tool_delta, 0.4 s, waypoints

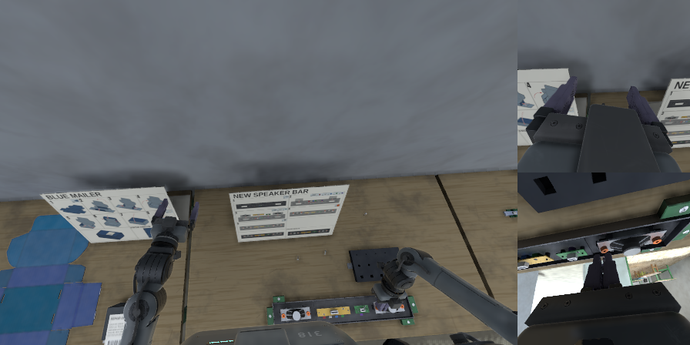R 488 887 -214, 4 79 -61, 100 0 7, 8. L -266 633 135, 0 46 89, 99 15 -8, 94. Base. Head -4 68. Camera 945, 0 93 38, 100 0 0

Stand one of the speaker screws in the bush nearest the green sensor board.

R505501507500500500493 L500500500 B500500500
